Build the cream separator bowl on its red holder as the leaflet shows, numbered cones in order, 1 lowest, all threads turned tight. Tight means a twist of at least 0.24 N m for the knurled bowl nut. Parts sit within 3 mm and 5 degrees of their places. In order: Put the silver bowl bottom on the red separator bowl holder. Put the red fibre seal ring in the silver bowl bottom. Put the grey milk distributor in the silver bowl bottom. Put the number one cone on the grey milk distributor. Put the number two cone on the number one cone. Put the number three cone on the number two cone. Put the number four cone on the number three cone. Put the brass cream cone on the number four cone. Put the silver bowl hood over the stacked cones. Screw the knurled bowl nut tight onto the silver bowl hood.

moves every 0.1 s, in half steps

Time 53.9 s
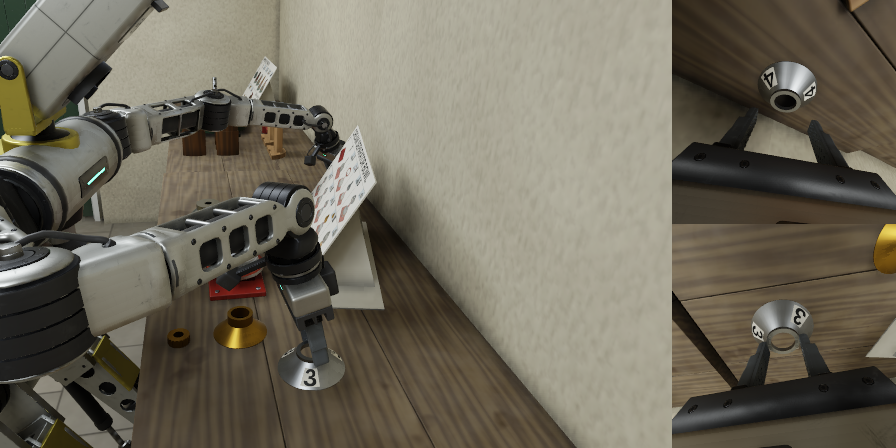C524 R499612395522597507467501594043e446558331 L514628606535590527440500580071e430570561

R458476592500496500500
R458478592502494501500
R458478592
R458480592500496500500
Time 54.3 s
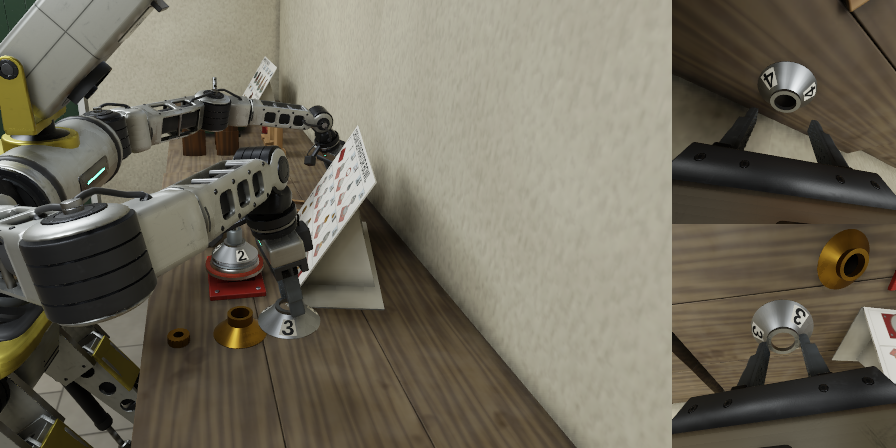C524 R490607415521597508464500593043e454553341 L514628606535590527440500580071e430570561

R459480593500494500500e537468569
R459480593
R458478592502496501500
R458480592500496500500
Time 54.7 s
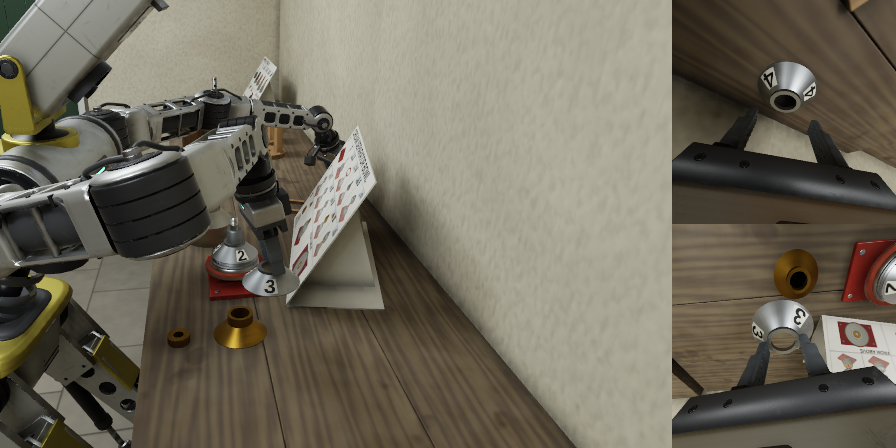C524 R480603436521597509460500592043e462547357 L514628606535590527440500580071e430570560

R458480592500496500500
R458480594500496500500e514474590
R458480594502494501500e507474590
R458482592
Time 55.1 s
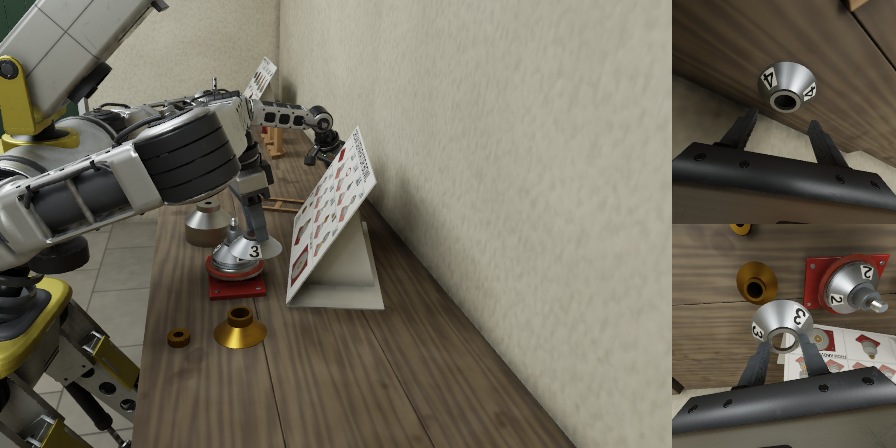C524 R471599456520597509457500590043e465541377 L514628606535590527440500580071e430570561

R458482592501496498500
R458484594501494498500
R458486594
R459492590502496501500
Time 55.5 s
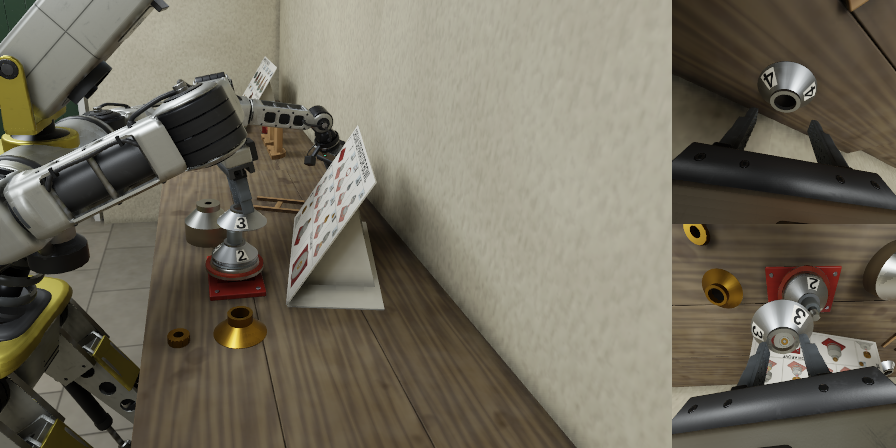C524 R462595477520597510455501589043e463538398 L514628606535590527440500580071e430570561

R461500582500496500500
R474514555500496500500
R488526526
R498532506
